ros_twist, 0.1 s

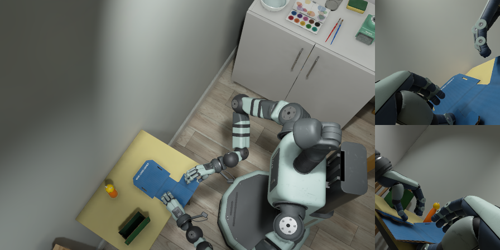R 437 32 34, 58 57 -58, 63 13 77, 37, tips 12 13 104, 17 63 105, 4 63 106, -10 64 102. L 519 111 30, 44 -55 -71, -59 41 -69, 25, tips 13 -21 105, 18 -59 105, 4 -58 105, -10 -59 102. Base. Camera 409 465 1681, 5 -39 -92, -99 -16 1

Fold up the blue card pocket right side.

right_twist: {linear: {x: 0.088, y: 0.053, z: 0.046}, angular: {x: -0.14, y: 0.10, z: 0.05}}
right_gripper: {position: 0.035}
right_thumb: {thumb_x: 0.000, thumb_y: 0.000, thumb_z: 0.000}
right_index: {index_x: 0.000, index_y: -0.022, index_z: 0.000}
right_middle: {middle_x: 0.005, middle_y: -0.019, middle_z: 0.002}
right_ring: {ring_x: 0.005, ring_y: -0.022, ring_z: 0.000}
left_twist: {linear: {x: 0.000, y: 0.000, z: 0.000}, angular: {x: 0.00, y: 0.00, z: 0.00}}
left_gripper: {position: 0.038}
left_thumb: {thumb_x: 0.000, thumb_y: 0.000, thumb_z: 0.000}
left_index: {index_x: 0.000, index_y: 0.000, index_z: 0.000}
left_middle: {middle_x: 0.000, middle_y: 0.000, middle_z: 0.000}
left_ring: {ring_x: 0.000, ring_y: 0.000, ring_z: 0.000}
cmd_vel: {linear: {x: 0.000, y: 0.000}, angular: {z: 0.00}}
